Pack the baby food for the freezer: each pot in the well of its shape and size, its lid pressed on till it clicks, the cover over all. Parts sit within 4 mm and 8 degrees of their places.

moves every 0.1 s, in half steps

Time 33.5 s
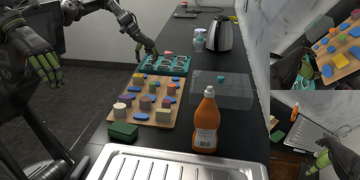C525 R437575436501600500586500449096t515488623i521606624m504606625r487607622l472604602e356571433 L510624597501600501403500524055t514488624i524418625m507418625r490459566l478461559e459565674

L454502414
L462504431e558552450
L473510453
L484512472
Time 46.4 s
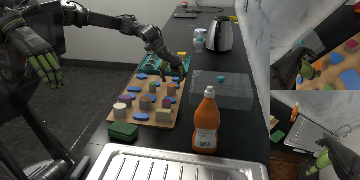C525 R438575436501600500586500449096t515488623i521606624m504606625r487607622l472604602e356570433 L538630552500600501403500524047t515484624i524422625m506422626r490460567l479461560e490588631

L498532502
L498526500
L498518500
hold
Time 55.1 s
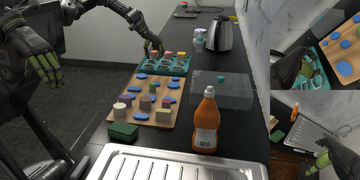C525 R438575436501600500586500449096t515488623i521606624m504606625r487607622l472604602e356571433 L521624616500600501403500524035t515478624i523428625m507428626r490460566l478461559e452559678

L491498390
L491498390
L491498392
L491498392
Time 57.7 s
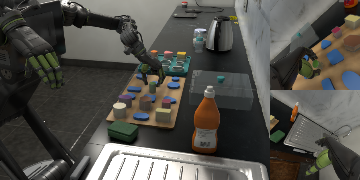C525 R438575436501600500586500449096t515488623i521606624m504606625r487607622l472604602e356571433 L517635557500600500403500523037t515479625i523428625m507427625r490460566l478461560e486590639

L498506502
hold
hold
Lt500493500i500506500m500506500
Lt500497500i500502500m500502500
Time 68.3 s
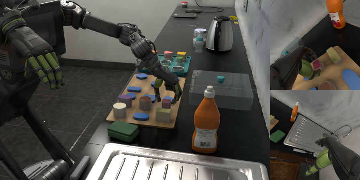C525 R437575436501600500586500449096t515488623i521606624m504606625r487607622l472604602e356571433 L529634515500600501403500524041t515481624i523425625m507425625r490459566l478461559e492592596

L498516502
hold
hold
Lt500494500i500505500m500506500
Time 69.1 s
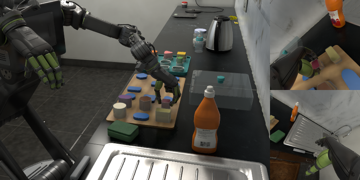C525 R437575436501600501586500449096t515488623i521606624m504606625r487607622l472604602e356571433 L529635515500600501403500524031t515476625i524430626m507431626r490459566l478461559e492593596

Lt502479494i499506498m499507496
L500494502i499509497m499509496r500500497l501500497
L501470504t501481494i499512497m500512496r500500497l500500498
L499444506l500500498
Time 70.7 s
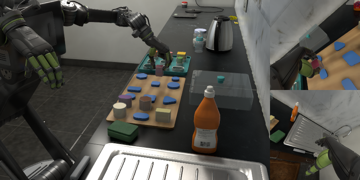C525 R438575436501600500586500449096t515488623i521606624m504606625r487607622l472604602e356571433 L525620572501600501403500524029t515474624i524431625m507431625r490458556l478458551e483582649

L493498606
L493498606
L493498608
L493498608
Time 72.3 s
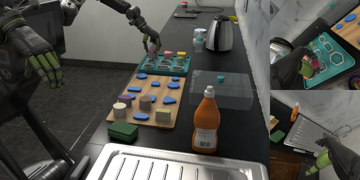C525 R437575437501600500586500449096t515488623i521606624m504606625r487607622l472604602e356571433 L520627651500600501403500524029t515474624i524431625m507431625r490458556l478458551e433548682

L500516500
hold
L498498498
Lm499510497r499499500
hold
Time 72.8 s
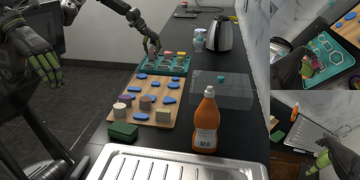C525 R437575436501600500586500449096t515488623i521606624m504606625r487607622l472604602e356571433 L520629651500600501403500524029t515474624i524431625m506431625r490457556l478458551e434548682

hold
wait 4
L499498496
hold
hold
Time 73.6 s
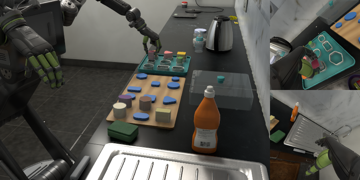C525 R438575436501600500586500449096t515488623i521606624m504606625r487607622l472604602e356571433 L520629651500600501403500524029t515474624i524431625m506431625r489457556l478458551e434548682

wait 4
L500500500
L500504502498502502500
L500506502
L500508502
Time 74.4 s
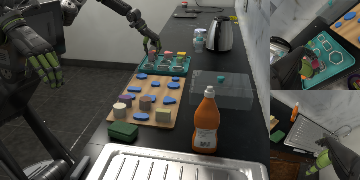C525 R438575437501600500586500449096t515488623i521606624m504606625r487607622l472604602e356571433 L520631651499600500403499525029t515474624i524431625m506431625r489457556l478458551e435548682

L498510500
L498510500
L498510500
L498508498
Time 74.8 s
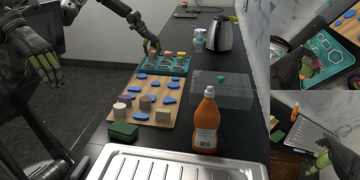C525 R438575436501600500586500449096t515488623i521606624m504606625r487607622l472604602e356571433 L520633651499600500403499525029t515474624i524431625m506431625r489457556l478458551e436549682

L500508498
L500510498
L498508500t501489498i499506499m500505499
Lt500501500i500501500m500501500
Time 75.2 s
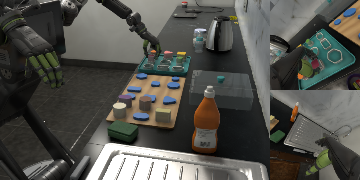C525 R438575436501600500586500449096t515488623i521606624m504606625r487607622l472604602e356571433 L520636651499600500403499525030t515475625i524430625m506430626r489457556l478458551e436550682

Lt500502500i500498500m500498500
Lt500503500i500496500m500496500
hold
Li500499500m500499500
Lt500502500r500500503l500500502
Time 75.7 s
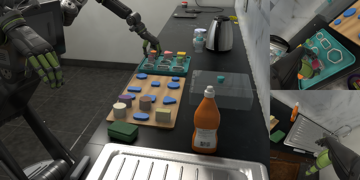C525 R437575436501600500586500449096t515488623i521606624m504606625r487607622l472604602e356571433 L520635651499600500403499525037t515478625i524427625m506427626r489457556l478458551e436549682

Lr500502506l501502505
Lt500501500r500501503l501503506
Lr500502505l500501503
Lr500501504l500500502
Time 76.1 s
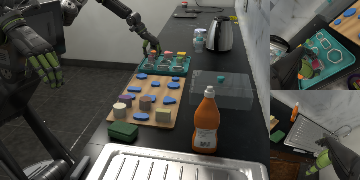C525 R438575436501600500586500449096t515488623i521606624m504606625r487607622l472604602e356571433 L520635651499600500403499525037t515479625i524427625m506427626r490459561l478460556e436549682

Lr501502503l500500502
Lr500500502
L500482498r500500502
L500452498l501500501
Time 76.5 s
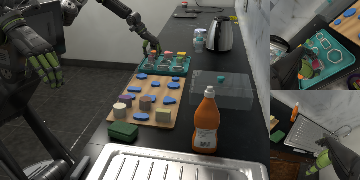C525 R438575437501600500586500449096t515488623i521606624m504606625r487607622l472604602e356571433 L520634651499600500403499525037t515479625i524427625m506427626r490460565l478460558e436549682

L497440480
L492452445l501501501
L490472415t500508500i500492500m500492500e516510498
L492488400e530524498
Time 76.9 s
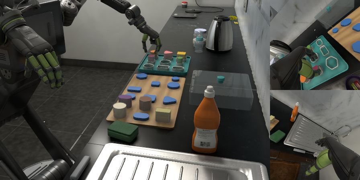C525 R437575436501600500586499449096t515488623i521606624m504606625r487607622l472604602e356570433 L519625641499600500403499525041t515481625i524425625m506425626r490460566l479461559e435548682

L491496394e540532496
L490500396
L489500394
L490498396
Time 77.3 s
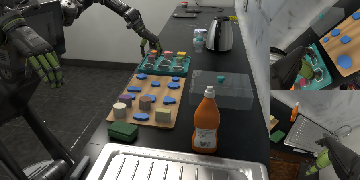C525 R438575436501600500586500449096t515488623i521606624m504606625r487607622l472604602e356571433 L517625619499600500403499525053t515487625i524419625m506419626r490460566l479461560e445555680

L489498394
L490498396
L490500396
L489500394
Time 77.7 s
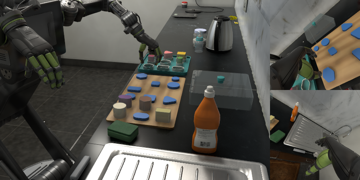C525 R438575436501600500586500449096t515488623i521606624m504606625r487607622l472604602e356571433 L515625596499600500403499525053t515487625i524419625m506419626r490460566l479461560e461567672

L489498394502500500500
L488498397
L488498397e573548413
L490498396
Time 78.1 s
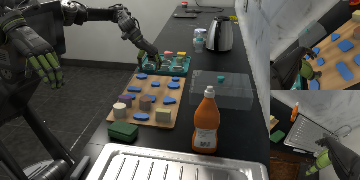C525 R438575436501600500586500449096t515488623i521606624m504606625r487607622l472604602e356571433 L513625574499600501403499525053t515487625i524419625m506419626r490460566l479461560e478580656

L490498396500500498500
L488500397
L488498397
L488498397
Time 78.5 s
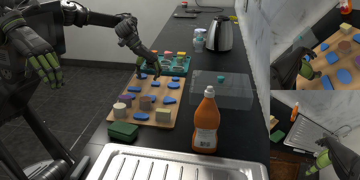C525 R438575436501600500586500449096t515488623i521606624m504606625r487607622l472604602e356571433 L511625551500600501403500524053t515487625i524419625m506419626r490460566l479461560e489588633

L488500397e525514389
L490500398e517506393
L489500407e511504402
L491502420
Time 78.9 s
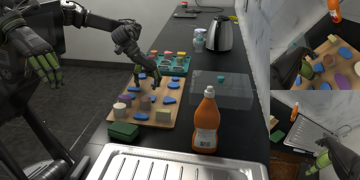C525 R438575436501600500586500449096t515488623i521606624m504606625r487607622l472604602e356571433 L509625529500600501403499524053t515487625i524419625m506419626r490460566l479461560e493590610

L494506442500498498500
L495510464
L498510482
hold
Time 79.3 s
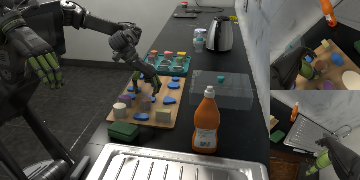C525 R437575436501600501586500449096t515488623i521606624m504606625r487607622l472604602e356571432 L508627519500600501403500524053t515487625i524419625m506419626r490460566l479461560e493591600

hold
L498500502
hold
L498504500
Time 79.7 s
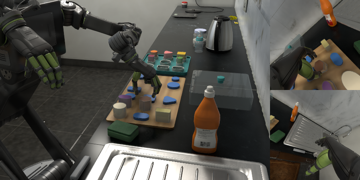C525 R437575436501600500586500450096t515488623i521606624m504606625r487607622l472604602e356571433 L508628519501600501403500524053t515487625i524419625m506419626r490460566l479461560e493592600

L498510500498500502500
L498520500
L498530502
L498530502
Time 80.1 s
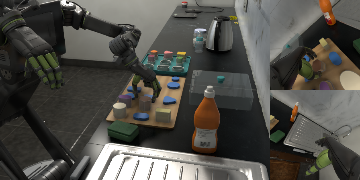C525 R437575436501600501586500449096t515488623i521606624m504606625r487607622l472604602e356571432 L508632519499600501403499524053t515487625i524419625m506419626r490460566l479461560e492594600

L500520502
L500510502
hold
hold
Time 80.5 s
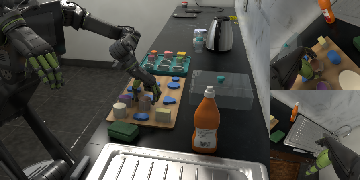C525 R437575436501600501586500449096t515488623i521606624m504606625r487607622l472604602e356571432 L508636519499600501403499524053t515487625i524419625m506419626r490460566l479461560e491596601

Lt500493500i500506500m500507500
Li500512500m500512500
Lt500493500m500506500
Lt500499500i500501500m500502499
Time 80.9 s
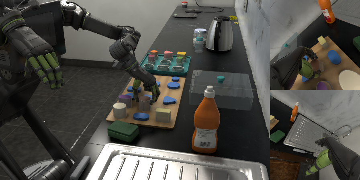C525 R437575436501600501586500449096t515488623i521606624m504606625r487607622l472604602e356571432 L508635519500600501403499524043t515484625i524427626m506426626r490460566l479461560e491595601

Lt501489498i499501499m500504498r500500499l500500499
Lt501481496i499505498m500508497r500500497l500500497
L500494502t502476495i499510498m499511497l501500497
L500470502t501478495r500500497
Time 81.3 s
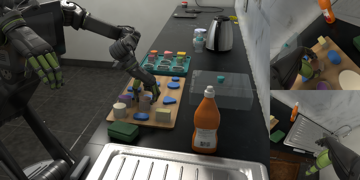C525 R437575436501600501586500449096t515488623i521606624m504606625r487607622l472604602e356571432 L508635519499600501403499524041t516481624i524426625m506425625r490460564l479461557e491595601

L499444506t501478495i499511498m500513496r500500497l501499498e510472497
L501426518i499511498l500500498e513462508
L501424538r500500497l500500498
L504450570r500500497l500500498
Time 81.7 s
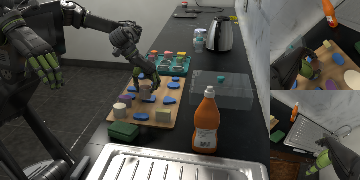C525 R437575436501600501586500449096t515488623i521606624m504606625r487607622l472604602e356571433 L508622522500600500403500524041t516481624i524426625m507425625r490460561l479461555e494589603

L505482596
L507498610500500500500r500499497l500499498
L507498610e483488609
L507498608e477478608
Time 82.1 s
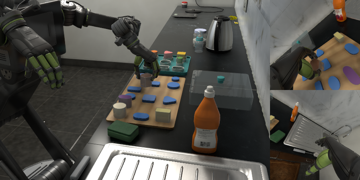C525 R438575436501600501586500450096t515488623i521606624m504606625r487607622l472604602e356570433 L510620544500600500403500524041t516481624i524426625m507426625r490460557l479460552e492587625

L507498606m499512497r500499499l500499499
L505498606
L507496606
L507498606r499498499
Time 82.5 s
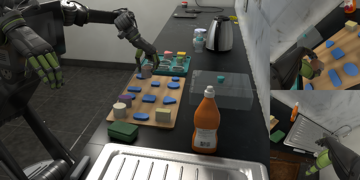C525 R438575436501600501586500449096t515488623i521606624m504606625r487607622l472604602e356571433 L511620566500600500403500524041t516481624i524426625m506426626r490459557l478459551e483582649

L505498608
L505498608
L507498606
L507496606
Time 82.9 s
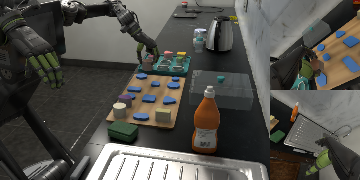C525 R438575436501600500586500449096t515488623i521606624m504606625r487607622l472604602e356571433 L513620590500600500403500524041t516481624i524426625m506426626r490457556l478459551e466570669

L505496606
L505498606
L506500604e416442534
L506504604502500500500e423452525
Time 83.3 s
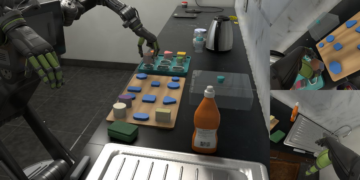C525 R438575436501600500586500449096t515488623i521606624m504606625r487607622l472604602e356571433 L514620612500600501403500524041t516481624i524426625m506426626r490457556l478459551e447556679

L506510602e432460518
L503524582
L504534558
L502536530500500500500
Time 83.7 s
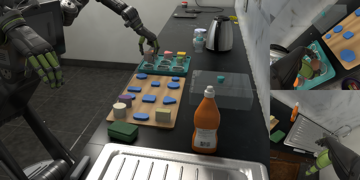C525 R437575437501600500586499449096t515488623i521606624m504606625r487607622l472604602e356571433 L515625630500600501403500524041t516481624i524426625m506426626r490457556l478459551e437550682

L499530510t500478495
L498516500
hold
L500498498
hold
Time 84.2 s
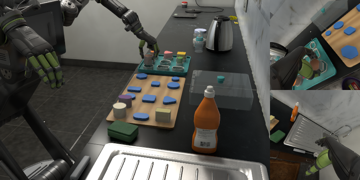C525 R438575436501600500586500449096t515488623i521606624m504606625r487607622l472604602e356571433 L515629631500600501403500524041t515481624i524426625m506425626r490457556l478459551e438551681

hold
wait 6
L498500498500502500500
L497504496500504498500
L497506496500506498500
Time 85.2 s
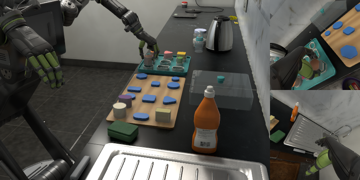C525 R438575436501600500586500449096t515488623i521606624m504606625r487607622l472604602e356571433 L515630631501600501403500526041t515481624i524426625m506425626r490457556l478459551e438551681

L497508496
L498510498
L500510500
L500508500
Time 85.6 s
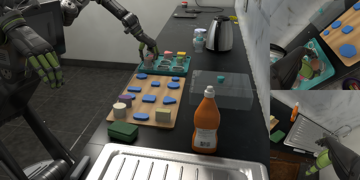C525 R438575436501600500586500449096t515488623i521606624m504606625r487607622l472604602e356571433 L515633631501600501404501527041t515481624i524426625m506425626r490457556l478459551e439551681

L498508500
L498510500
L500510500
L500506500t500489498i499505499m500506498
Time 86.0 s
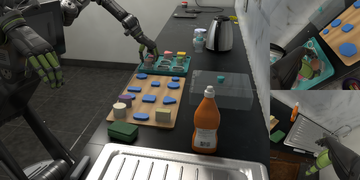C525 R438575436501600500586500449096t515488623i521606624m504606625r487607622l472604602e356571433 L515635631501600501404500527041t515482624i524426625m506425626r490457556l478459551e440552681

L498502498t500499500i500501500m500501500
Lt500502500i500498500m500498500
Lt500504500i500496500m500496500
Li500496500m500496500
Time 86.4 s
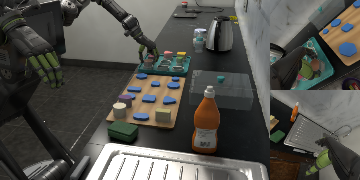C525 R438575436501600500586500449096t515488623i521606624m504606625r487607622l472604602e356571433 L515635631501600501404500527047t515485624i524423625m506422626r490457556l478459551e440552681

Lm500497500
Lr500501502l501502503
Li500499500r500502506l501502505
Lt500499500r500501504l500501504
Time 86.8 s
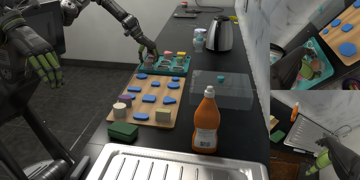C525 R438575436501600500586500449096t515488623i521606624m504606625r487607622l472604602e356571433 L515635631501600501404501527051t515486624i524421625m506420626r490459560l479461555e440552681

Lr501503504l500500502
Lm500501499r500502504l500500502
Lr500501503
Lr500500502
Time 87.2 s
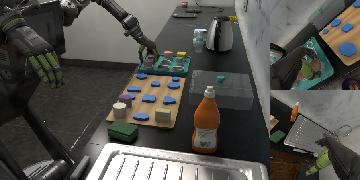C525 R438575436501600500586500449096t515488623i521606624m504606625r487607622l472604602e356571433 L515635631501600501404500527050t515486624i524421625m506421625r490461564l478461557e440552681

L500482500r500499501l501500502
L500452500r500499501
L501440480r500499501
L502452443l500500501
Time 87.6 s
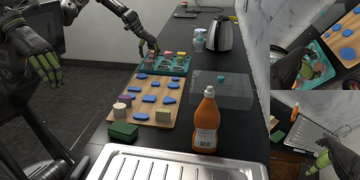C525 R437575437501600500586499449096t515488623i521606624m504606625r487607622l472604602e356571433 L515627628501600501404501527050t515486624i524421625m506421625r490460565l479461559e438550681

L504472411t500507500i500493500m500493500r500500501
L506488398
L507498394500498500500
L507500392
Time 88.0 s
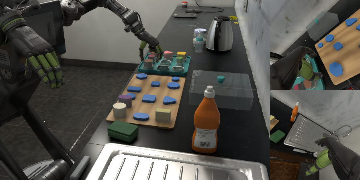C525 R438575436501600500586500449096t515488623i521606624m504606625r487607622l472604602e356571433 L517625606501600501404500526063t515492624i524414625m506415625r490460566l479461559e452560678

L507498394
L505498392
L505498392
L505498394e579556418
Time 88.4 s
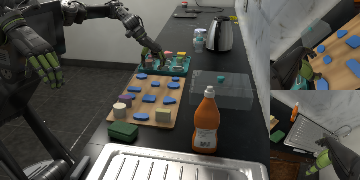C525 R438575436501600500586500449096t515488623i521606624m504606625r487607622l472604602e356571433 L519625583501600501403500526063t515492624i524414625m506414625r490460566l479461559e470574665

L505498394e574546409
L505498392500498500500
L503498395
L503498395
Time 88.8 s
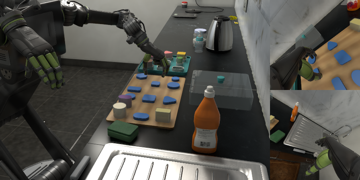C525 R438575436501600500586500449096t515488623i521606624m504606625r487607622l472604602e356571433 L520625562500600501403500525063t515492624i524414625m506414625r490460566l479461559e485584644

L505498394
L505498394
L506498396e526508393
L504498396e520500394
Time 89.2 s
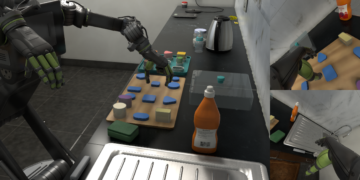C525 R438575436501600500586500449096t515488623i521606624m504606625r487607622l472604602e356570433 L522625537500600501403500525063t515492624i524414625m506414625r490460566l479461559e492588621

L505496394
L505498394
L506498396498498500500
L506500396
